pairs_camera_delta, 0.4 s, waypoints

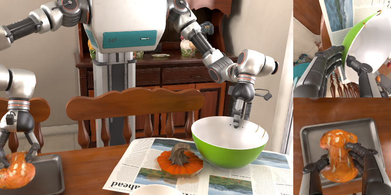R -378 185 883, -1 99 -15, -97 -4 -23, 36, tips 0 -30 144, 23 19 146, 0 24 147, -23 22 146. L 323 94 1094, -22 97 -8, -41 -17 -90, 0, tips 0 10 144, 23 -3 145, 0 -7 147, -23 -4 145. Camera 1306, 1 -94 -34

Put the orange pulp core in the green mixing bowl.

R: position x=+8 y=-43 z=-8 rotation rx=+0.1 ry=+0.0 rz=+0.0 grip=-17 thumb thumb_x=+0 thumb_y=+12 thumb_z=-3 index index_x=+0 index_y=-6 index_z=-2 middle middle_x=+0 middle_y=-10 middle_z=-2 ring ring_x=+0 ring_y=-8 ring_z=-2 | L: position x=+0 y=+0 z=+0 rotation rx=-0.1 ry=+0.0 rz=+0.0 grip=+1 thumb thumb_x=+0 thumb_y=-10 thumb_z=-4 index index_x=+0 index_y=+4 index_z=-2 middle middle_x=+0 middle_y=+9 middle_z=-4 ring ring_x=+0 ring_y=+3 ring_z=-2
